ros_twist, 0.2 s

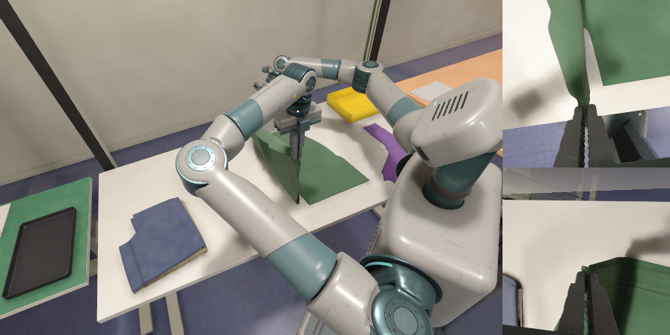R 774 -412 156, 36 50 -79, -46 -64 -61, 5. L 425 -148 279, 0 0 -100, -58 -81 0, 5. Base. Camera 148 444 886, 44 -55 -71, -84 -54 -9

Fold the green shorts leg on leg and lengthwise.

right_twist: {linear: {x: 0.044, y: 0.058, z: 0.000}, angular: {x: 0.00, y: 0.00, z: 0.00}}
right_gripper: {position: 0.005}
left_twist: {linear: {x: 0.041, y: 0.062, z: 0.000}, angular: {x: 0.00, y: 0.00, z: 0.00}}
left_gripper: {position: 0.005}
cmd_vel: {linear: {x: -0.046, y: -0.059}, angular: {z: 0.00}}
